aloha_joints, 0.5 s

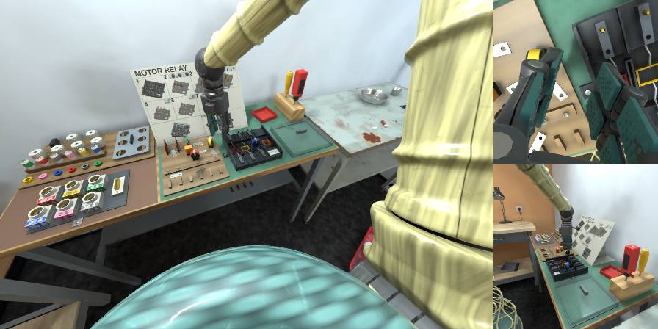R joints 145 13 35 108 -37 -54 77, 677 -32 92, 0 0 -100, -49 -87 0, 36. Torso joints 435. Camera 127 -18 483, 66 -15 -74, -22 -98 0
[2.529, 0.223, 0.606, 1.878, -0.638, -0.934, 1.345, 0.32, 0.435]

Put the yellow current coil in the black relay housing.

[2.448, 0.209, 0.693, 1.820, -0.697, -0.966, 1.141, 0.32, 0.435]
